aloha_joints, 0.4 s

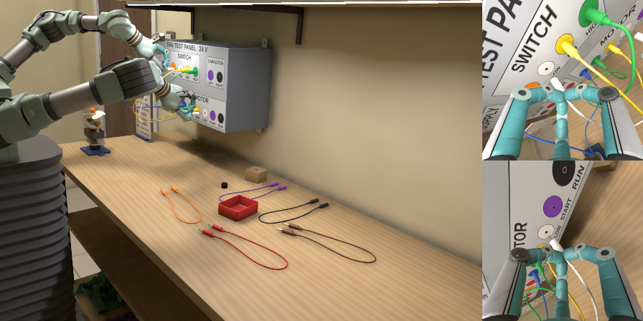R joints 115 34 -108 103 -138 67 69, 665 -125 221, 77 14 -62, -64 16 -76, 1, tips 0 -6 130, 9 4 133, -9 4 133. L joints 131 15 -110 80 -116 79 -66, 665 56 360, 75 -1 -66, -24 -93 -26, 1, tips 0 10 133, 5 -2 130, -8 -6 133. Torso joints 240. Base. Camera -95 -1374 533, 59 74 -31, 79 -61 5
[2.292, 0.264, -1.917, 1.404, -2.022, 1.373, -1.148, 0.01, 0.000, 0.010, 0.133, 0.005, -0.002, 0.130, -0.008, -0.006, 0.133, 2.013, 0.591, -1.878, 1.793, -2.402, 1.178, 1.206, 0.01, 0.000, -0.006, 0.130, 0.009, 0.004, 0.133, -0.009, 0.004, 0.133, 0.240, 0.000, 0.000, 0.000]

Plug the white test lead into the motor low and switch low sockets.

[2.277, 0.246, -1.916, 1.346, -2.011, 1.365, -1.185, 0.00, 0.000, 0.003, 0.127, -0.002, 0.001, 0.126, 0.002, 0.001, 0.125, 1.996, 0.577, -1.870, 1.739, -2.377, 1.148, 1.170, 0.00, 0.000, 0.001, 0.126, -0.006, -0.004, 0.121, 0.006, -0.003, 0.121, 0.240, 0.000, 0.000, 0.000]
